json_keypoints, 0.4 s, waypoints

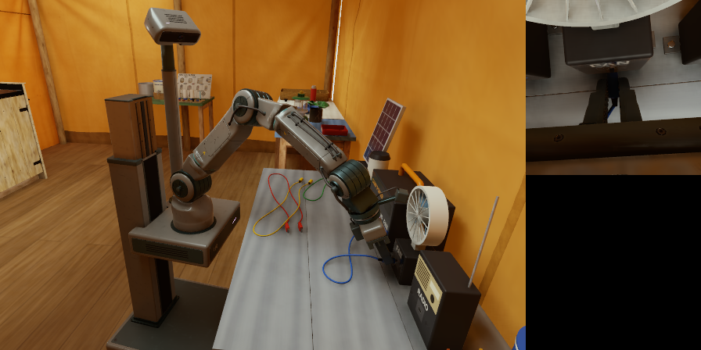R 688 -241 50, 49 8 -87, 14 -99 -1, 12. Base. Camera 550 -933 511, -22 90 -37, 97 25 2
{"arm": {"points": [628.6, -250.7, 154.1, 685.4, -225.9, 50.1, 689.7, -257.1, 49.8]}, "base": [0.0, 0.0, 0.000]}

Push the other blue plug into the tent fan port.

{"arm": {"points": [644.4, -247.5, 150.6, 705.7, -228.8, 48.7, 708.3, -248.6, 48.6]}, "base": [-0.4, 0.0, -0.001]}
